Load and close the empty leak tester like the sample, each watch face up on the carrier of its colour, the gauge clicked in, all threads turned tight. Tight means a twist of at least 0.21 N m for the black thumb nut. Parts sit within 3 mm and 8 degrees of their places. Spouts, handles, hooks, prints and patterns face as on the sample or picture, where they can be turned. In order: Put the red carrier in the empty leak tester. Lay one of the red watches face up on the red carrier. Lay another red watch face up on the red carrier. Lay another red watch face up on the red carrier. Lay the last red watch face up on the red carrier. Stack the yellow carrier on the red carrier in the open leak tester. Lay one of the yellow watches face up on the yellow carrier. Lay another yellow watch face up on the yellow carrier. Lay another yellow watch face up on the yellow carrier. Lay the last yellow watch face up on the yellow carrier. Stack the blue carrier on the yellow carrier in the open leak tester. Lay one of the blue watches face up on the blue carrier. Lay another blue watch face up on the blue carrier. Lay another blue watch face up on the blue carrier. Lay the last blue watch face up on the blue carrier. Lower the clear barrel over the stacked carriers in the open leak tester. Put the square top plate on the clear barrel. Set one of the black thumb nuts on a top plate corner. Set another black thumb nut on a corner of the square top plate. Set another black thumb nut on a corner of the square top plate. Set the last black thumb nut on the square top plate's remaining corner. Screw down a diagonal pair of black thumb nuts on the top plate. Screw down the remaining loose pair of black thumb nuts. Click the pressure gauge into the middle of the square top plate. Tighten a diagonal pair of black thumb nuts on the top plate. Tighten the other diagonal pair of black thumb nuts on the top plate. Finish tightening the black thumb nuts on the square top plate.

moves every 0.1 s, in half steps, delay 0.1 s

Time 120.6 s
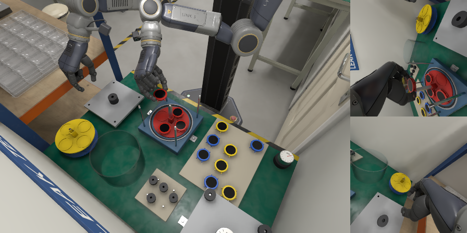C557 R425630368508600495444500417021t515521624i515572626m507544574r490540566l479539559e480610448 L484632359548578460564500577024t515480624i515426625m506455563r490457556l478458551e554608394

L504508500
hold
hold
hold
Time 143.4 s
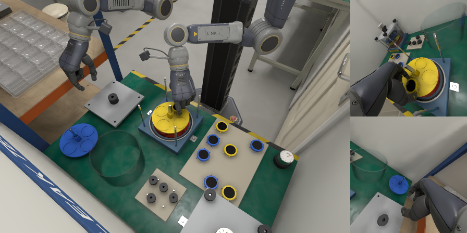C557 R426630369507600495443500418021t515521625i515572626m506544574r490540566l479540559e482610448 L500652360500600500482500598027t515483625i515426626m506455564r490457557l478458552e572613402

Lt500503500i501497500
Lt500504500i500496500
Li500493500m500501505r500500503l500500502
Li499495500m500500506r500502506l501502505
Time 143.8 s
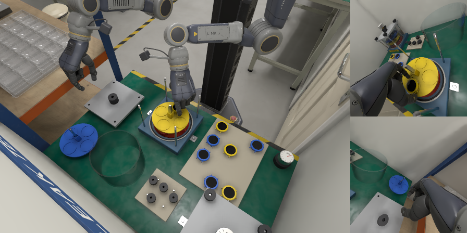C557 R426630369507600495443500418021t515521625i515572626m506544574r490540566l479540559e482610448 L500652360500600500482500598033t515487625i515422626m506455564r490457557l478458552e572613402

Lm500500506r500501503l500501503
Lm500500505r500503504l501503504
Lm500501504r500502504
L501492503l501501503
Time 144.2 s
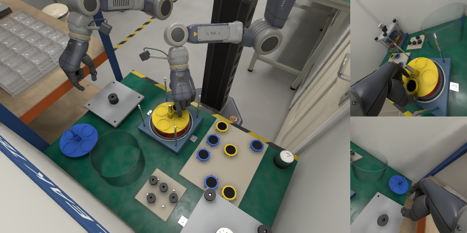C557 R426630369507600495443500418021t515521625i515572626m506544574r490540566l479540559e482610448 L500652360500600500482500598036t515488625i515418626m506456572r490460563l479461557e572613402

L501484503
L502476501m500500501r500499501
L502468501l500500501
L502448501
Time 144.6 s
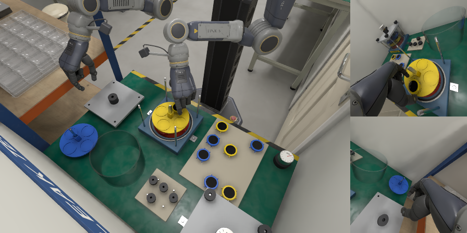C557 R426630369507600495443500418021t515521625i515572626m506544574r490540566l479540559e482610448 L500648360500600500482500598035t515488625i515418626m506457574r490460566l479461559e571613402

L502428501
L504416500500502500500
L512416499499506497500
L534444493498518495500
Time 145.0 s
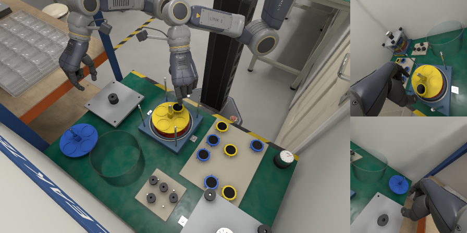C557 R426630369507600495443500418021t515521625i515572626m506544574r490540566l479540559e482610448 L500633360500600500483500599036t515488625i515418626m506457574r490460566l479461560e568612399

L555478485498528495500
L562506484498532495500
L559520485498534495500
L554532487498534495500
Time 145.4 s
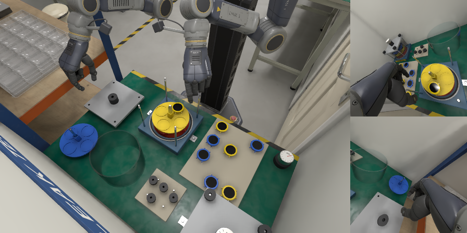C557 R426630369507600495443500418021t515521625i515572626m506544574r490540566l479540559e482610448 L511629357504600499504501600036t515488625i515418626m506456574r490460566l479461560e576613404

L549540489498534495500
L544544489498534495500
L544546489498534495500
L544546489497534497500
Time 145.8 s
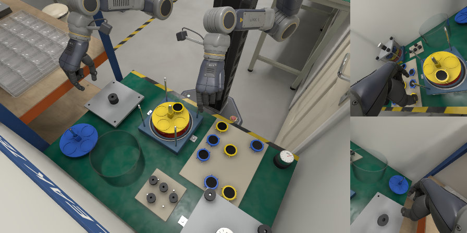C557 R426630369507600495443500418021t515521625i515572626m506544574r490540566l479540559e482610448 L522638354507600496530501595036t515488625i515418626m506456574r490460566l479461560e589613418

L543546491497534497500
L543546491498536495500
L544548489498536495500
L544546489496534494500
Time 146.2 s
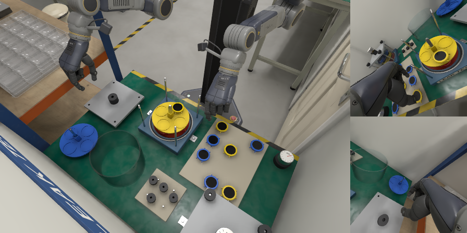C557 R426630369507600495443500418021t515521625i515572626m506544574r490540566l479540559e482610448 L531648351509599493554501584036t515488625i515418626m506456574r490460566l479461560e596609429

L542544490496532494500
L534540493497524497500
L524534495498516499500
L512524499
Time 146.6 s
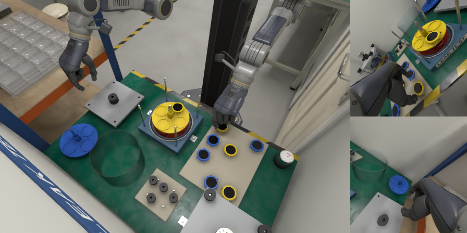C557 R426630369507600495443500418021t515521625i515572626m506544574r490540566l479540559e482610448 L539658349511599489570500571036t515488625i515418626m506456574r490460566l479461560e599607434

L504512502501504498500
hold
L501500503500500500500
hold
L501498503
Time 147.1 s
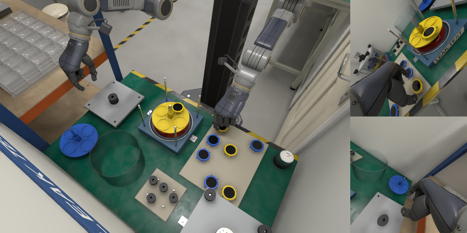C557 R426630369507600495443500418021t515521625i515572626m506544574r490540566l479540559e482610448 L540660348511599489572500569036t515488625i515418626m506456574r490460566l479461560e600607434

L499500502t500497500i500503500
L499508502t501496500m500500499
L501516503500498500500t500498500m499500500
L501522503m499500500
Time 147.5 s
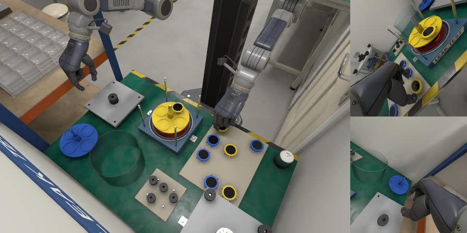C557 R426630369507600495443500418021t515521625i515572626m506544574r490540566l479540559e482610448 L540662349511599489572500569032t515485625i515421626m506456574r490460566l479461560e600607434

L501524503m500500501
L501520503
L501516503
hold
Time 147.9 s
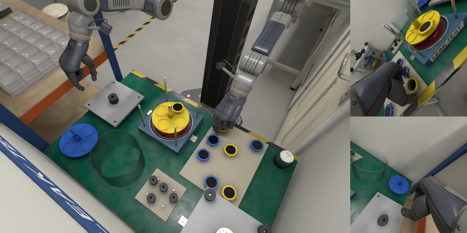C557 R426630369507600495443500418021t515521625i515572626m506544574r490540566l479540559e482610448 L540667349511599489572500570032t515486625i515421626m506457575r490460566l479461560e600607434

hold
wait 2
Lt500496500i500506500
Lt500495500
Lt500495500i500507500
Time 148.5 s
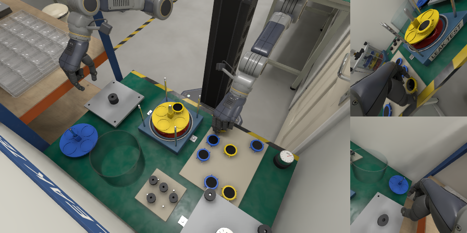C557 R426630369507600495443500418021t515521625i515572626m506544574r490540566l479540559e482610448 L540667349511599489572500570030t515485625i515423626m506457575r490460566l479461560e600607434

Lt500500499i500503499
Lt500494499i501508498m500500499r500500499l500499499
L500500500t501488498i502513497m500500497r500500497l500500498
L500498500t501484497i502515497l501500497
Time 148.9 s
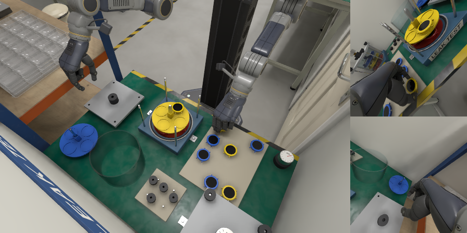C557 R426630369507600495443500418021t515521625i515572626m506544574r490540566l479540559e482610448 L540667349511599489572500570026t515483624i515427625m506457574r490460566l479461559e600607434

L502484501m500500497r500500497l501499497
L499466502500498500500m500500497r500500497l501499497
L491444500500490500500t501485498m500500497r500500497
L482424501500482500500m500500497r500500497l500500498
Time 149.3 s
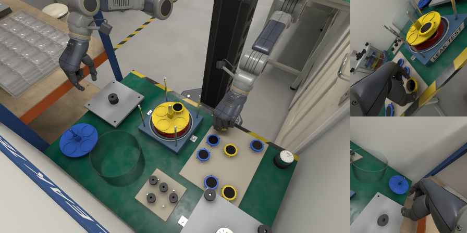C557 R426630369507600495443500418021t515521625i515572626m506544574r490540566l479540559e482610448 L540664349511599489571500570025t515482624i515427625m506456570r490460562l479460556e600607434

L475414498500474500500
L470412498500466500500m500500497r500499497l500500498
L469412497500464500500
L467414496500466500500m500500497l500499498
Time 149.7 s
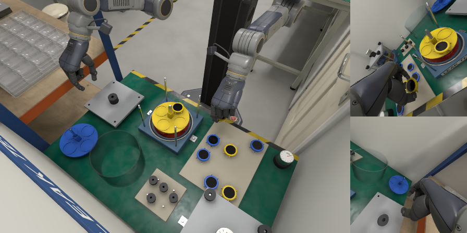C557 R426630369507600495443500418021t515521625i515572626m506544574r490540566l479540559e482610448 L534646348513599491557500582025t515482624i515428625m506456567r490459559l479460553e596609430

L460424497500466500500
L451436496500466500500t502485497m500499498r499499499l500499499
L439454495501464498500
L428472494501464498500
